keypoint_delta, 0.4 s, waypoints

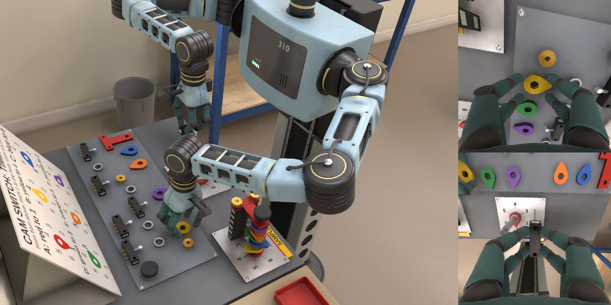R -33 726 937, 0 100 0, -55 0 84, 13, tips 19 -13 131, 19 16 131, -19 15 131, -19 -15 131. L -35 857 717, 0 100 0, -76 0 -65, 36, tips 19 26 131, 19 -26 132, -19 -25 131, -19 26 132. Camera 887, 6 65 75, 100 -9 0

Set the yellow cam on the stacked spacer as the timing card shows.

R501511501491501509505501487t500507498i500489496m500490496r500509496 L501513500502499502495500497i500500500m500500500r500500500
